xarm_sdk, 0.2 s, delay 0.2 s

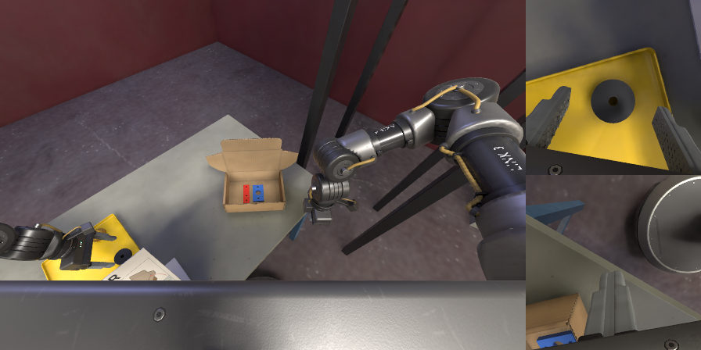R 371 -167 141, 1 -1 -100, -100 -1 -1, 0. L 275 513 78, 12 -33 -94, -94 -33 0, 80. Base. Head 0 56. Camera 121 1 765, 56 0 -83, 0 -100 0
right.set_servo_cartesian([371.0, -167.2, 141.2, -179.4, -0.5, -89.6])
right.set_gripper_position(0)
left.set_servo_cartesian([274.9, 513.1, 77.8, -179.8, -20.2, -70.7])
left.set_gripper_position(616)
base.move(0.0, 0.0, 0.0)
head.move(0.0, 56.0)

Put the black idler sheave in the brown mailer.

right.set_servo_cartesian([371.0, -167.4, 141.2, -179.4, -0.5, -89.6])
right.set_gripper_position(3)
left.set_servo_cartesian([266.6, 516.5, 75.2, -179.8, -20.2, -71.8])
base.move(-0.1, 0.0, 0.0)
